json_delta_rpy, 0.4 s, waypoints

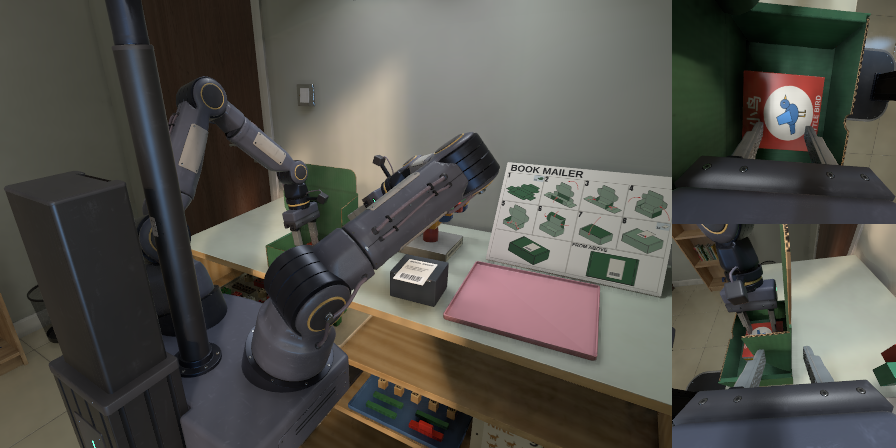R 551 3 171, 0 79 -61, 100 0 0, 54. L 487 144 64, 0 -17 -99, -100 1 0, 59. Base. Camera -378 -575 579, 76 54 -37, 56 -82 -4

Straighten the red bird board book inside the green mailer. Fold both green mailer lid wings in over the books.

{"right": {"position": {"x": 5.7, "y": 19.3, "z": -2.0}, "rotation": {"roll": 2.8, "pitch": -0.2, "yaw": -0.4}, "grip": 0.28}, "left": {"position": {"x": -0.5, "y": -0.7, "z": -4.1}, "rotation": {"roll": -0.2, "pitch": -0.1, "yaw": 0.0}}, "base": {"forward": 0.0, "left": 0.2, "turn_left": 0.0}}
